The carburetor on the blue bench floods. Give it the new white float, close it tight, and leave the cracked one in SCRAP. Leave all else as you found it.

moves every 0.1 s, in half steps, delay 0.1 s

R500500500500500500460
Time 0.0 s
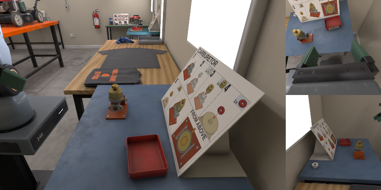C529 R428546333583555508508502400094e369484405

R502500504498498502460
R505502508498492504460
R513506521494484506460
R520510531489474509500
R525512546485464513500
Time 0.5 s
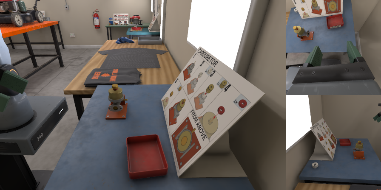C529 R430547337579559514519498402063e367484405

R528514552481454515500
R532514556481450515500
R532514558481448513500
R532514558479446513500
R530516556479444513500
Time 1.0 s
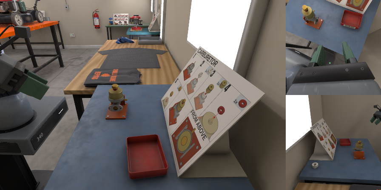C529 R438551352560573534561486422050e363484400

R530514556479444511500
R530514556479444509500
R532514554479444509500
R532514552479444507500
R532514552479444507500
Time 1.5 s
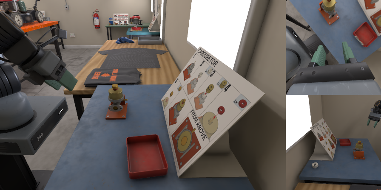C529 R447555367533585542592482465050e365482391

R530514554480444505500
R532514552478444502500
R532514552478446502500
R532514552480446501500
R533514550480448501500
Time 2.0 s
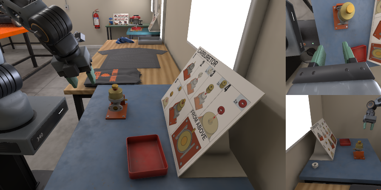C529 R455559381510593534597483519050e374481385

R535512550480448499500
R535512550480450499500
R535514550480450497500
R535514550480452497500
R537512549480454497500
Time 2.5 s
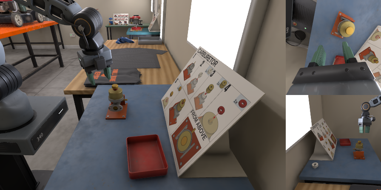C529 R464563394499598518577490563050e385482385

R537512549480454495500
R535512547482458495500
R529510542484464495500
R522508530488474495500
R515504519492482495500
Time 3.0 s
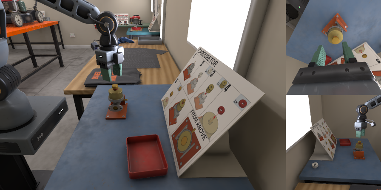C529 R472566406499600502550499587050e395484389

R507502509496490498500
R504500504
hold
hold
R500502500500500500490
R498508498
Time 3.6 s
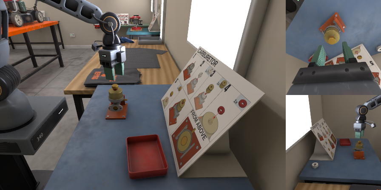C529 R473566407500600500546500589050e396485389

R498516498
R498526498
R496536496
R496538496
R498534498
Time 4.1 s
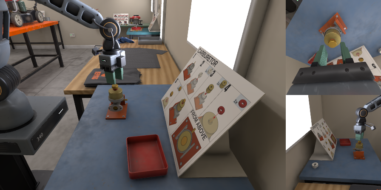C529 R472572406500600500546500589040e398485390

R498524500
R500512500
R500504500
hold
hold
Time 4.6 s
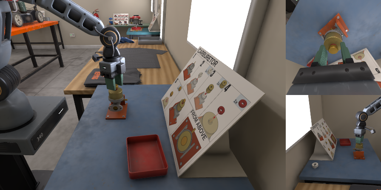C529 R472577406500600500546500589040e399486390

R500500500500500500460
hold
hold
hold
hold
hold
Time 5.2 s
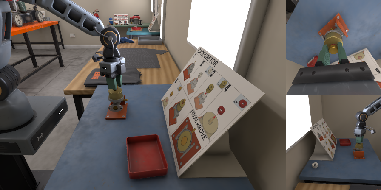C529 R472577406500600500546500589025e399486390

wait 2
R500498500500458500500
R500496500500414500500
R500496500498394500500
R500494500498392500500
R500494500498392500500
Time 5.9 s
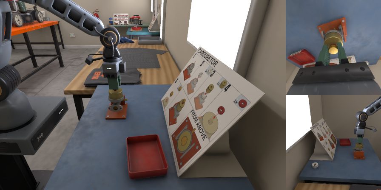C529 R472577406500600500488500599025e399486390

R500494500498392500500
R500494500498392500500
R500494500498392500500
R500494500496392500500
R500494500498392498500
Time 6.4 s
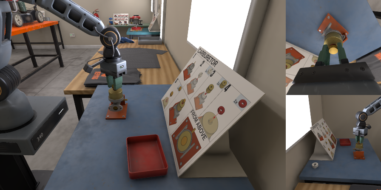C529 R472577406499600501411499545025e399486390

R500494500498394498500
R500494500498394498500
R500494500498392498500
R500494500498392498500
R500494500498392500500
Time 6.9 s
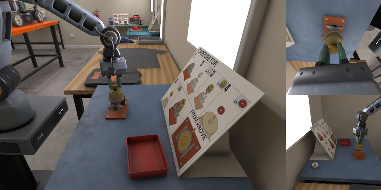C529 R472577406500600500413500451025e399486390

R500494500500392500500
R500494500500392500500
R500494500498400500500
R500494500498436500500
hold
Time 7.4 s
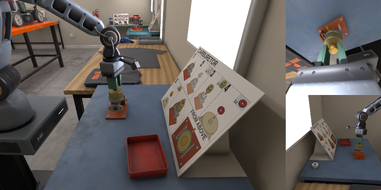C529 R472577406500600500487500401025e399486390

hold
R500494500500500500500
hold
hold
R500500500
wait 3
R500500500500500500510
R500500500500500500509
hold
hold
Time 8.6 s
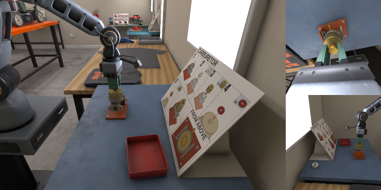C529 R472577406500600500492500400027e399486390

R500500500500504500500
R500498500500536500500
R500496500500580500500
R500496500502604500500
R500498500502610500500
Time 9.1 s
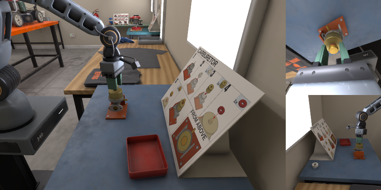C529 R472576406500600500455500410034e399486390

R500500500500612500500
R500500500500612500500
R500500500502610500500
R500500498502610500500
R500500500500612500500
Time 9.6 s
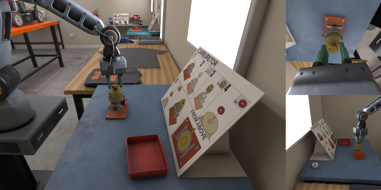C529 R472576406500600500400500490034e399486390

R500500500500612500500
R500500500502610500500
R500500500502610500500
R500500500500612500500
R500500500500612500500
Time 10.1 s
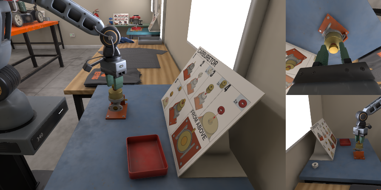C529 R472576406500600500439500580034e399486390

R500502500502610498500
R500502500502610498500
R500500500502612500500
R500500500502612500500
R500500500502610500500
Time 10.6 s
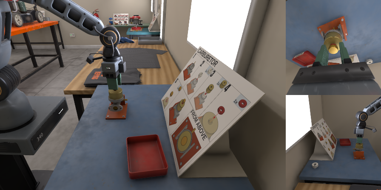C529 R472576406500600500536500593034e399486390

R500500500502610500500
R500500500500612500500
R500500500500612500500
R500500500502610500500
R500500500502610500500
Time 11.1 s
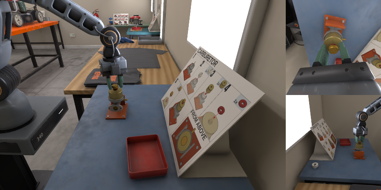C529 R472576406500600500598500519034e399486390

R500500500502612500500
R500500500500612500500
R500500498500610500500
R500500500502608498500
R500500500502574498500
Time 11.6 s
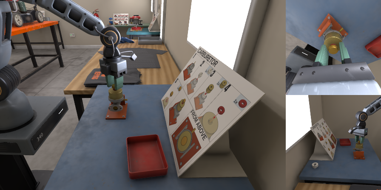C529 R472576406500600500568500427034e399486390

R500500500500532500500
hold
R500500500500500500466
hold
hold
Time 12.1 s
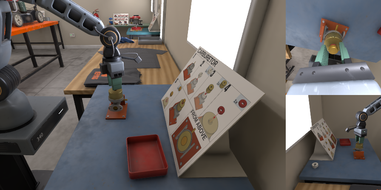C529 R472576406500600500548500412034e399486390

hold
hold
R500500500
R500500500500496500500
R500500500500464500500
R500498500498420500500
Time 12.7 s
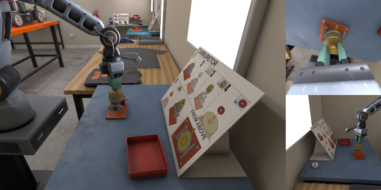C529 R472577406500600500552500414025e399486390

R500496500498396500500
R500496500498390500500
R500496500498388500500
R500494500498388500500
R500494500498390500500
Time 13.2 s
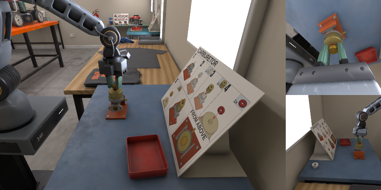C529 R472576406500600500600500493025e399486390

R500494500498390500500
R500494500498388500500
R500496500498388500500
R500496500498388500500
R500494500498388500500
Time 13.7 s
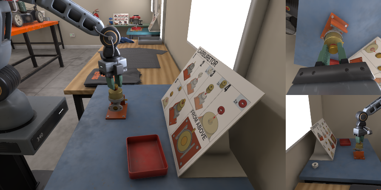C529 R472576406500600500559500581025e399486390

R500494500498390500500
R500494500498390500500
R500496500498388500500
R500496500498388500500
R500496500498390500500
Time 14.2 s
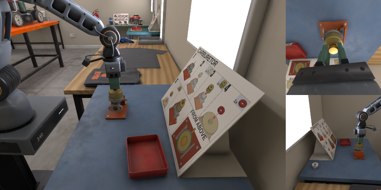C529 R472576406500600501462499593025e399486390

R500496500496390500500
R500496500496388500500
R500496500498388500500
R500496500498388498500
R500496500498388498500
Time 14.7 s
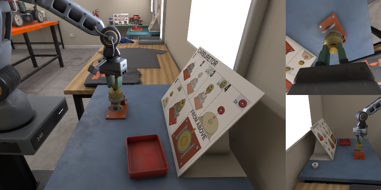C529 R472576406499600500401499517025e399486390

R500496500498390500500
R500496500498390500500
R500496500500388500500
R500496500500388500500
R500496500498390500500
